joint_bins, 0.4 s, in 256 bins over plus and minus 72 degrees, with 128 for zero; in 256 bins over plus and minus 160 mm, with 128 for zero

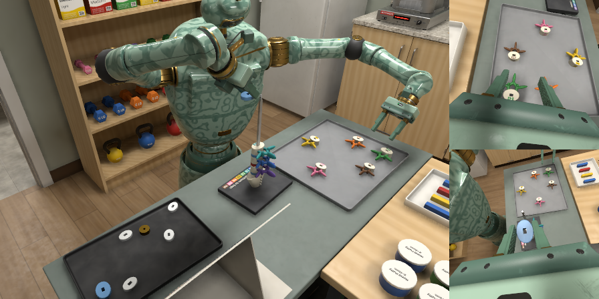R joints 136 35 -95 77 -63 105 -96, 526 -89 1123, -25 64 -73, 93 37 1, 33. L joints 116 75 -110 70 -69 95 -122, 537 453 857, 13 -67 -73, -98 -18 0, 61. Torso joints 174. Base. Camera 1227 -463 1503, -75 32 -58, 40 91 -1

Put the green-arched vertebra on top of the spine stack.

128 128 128 128 128 128 128 53 122 121 127 104 129 139 109 143 128 128 128 128
